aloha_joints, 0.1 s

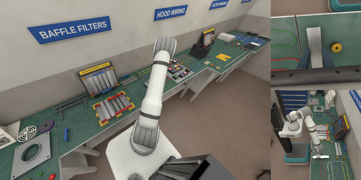R joints 50 46 106 0 28 -52, 394 -397 32, 0 1 -100, -2 100 1, 30. Torso joints 543. Base. Camera -12 107 769, 53 -36 -77, -56 -83 0
[0.873, 0.800, 1.853, 0.007, 0.495, -0.902, 0.27, 0.543, 0.000, 0.000, 0.000]

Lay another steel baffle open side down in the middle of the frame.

[0.831, 0.703, 1.937, 0.008, 0.508, -0.862, 0.22, 0.543, 0.000, 0.000, 0.000]
